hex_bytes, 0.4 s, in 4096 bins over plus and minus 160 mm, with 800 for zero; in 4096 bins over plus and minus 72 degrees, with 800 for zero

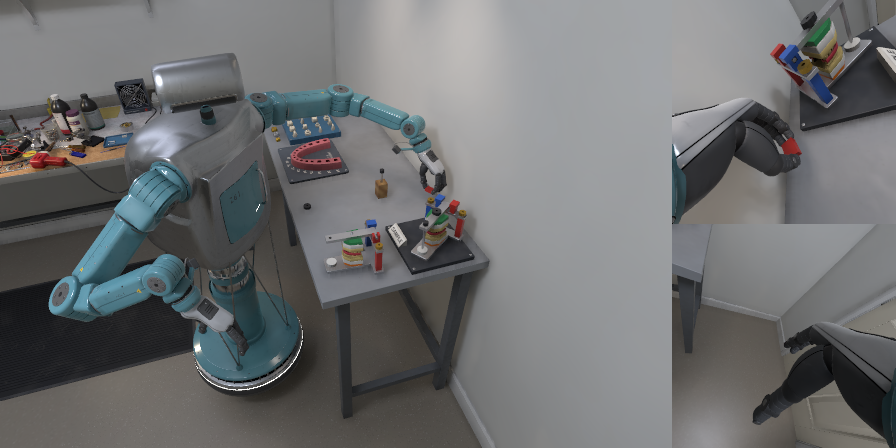R -302 851 593, -8 100 4, 92 9 -39, 96, tips 15 -12 123, 21 106 124, 4 106 125. L 298 875 1210, 0 100 0, -71 0 70, 23, tips 15 -27 124, 24 -64 125, 6 -64 125. Base. Camera 963, -2 65 76, 100 4 0

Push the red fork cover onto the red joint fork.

800800800800800800000800800800800800800800800800BA77945017FD80263AEA9800800800800800800800800800800800800
